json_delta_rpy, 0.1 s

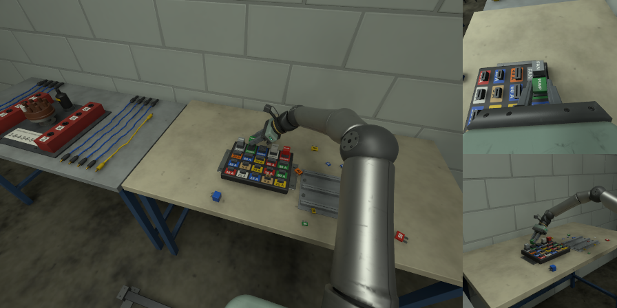R 693 276 81, 1 70 -71, 100 -1 0, 27. Base. Camera 10 173 688, 67 20 -71, 28 -96 0

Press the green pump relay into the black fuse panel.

{"arm": {"position": {"x": -0.1, "y": 0.0, "z": -1.0}, "grip": 0.00}}
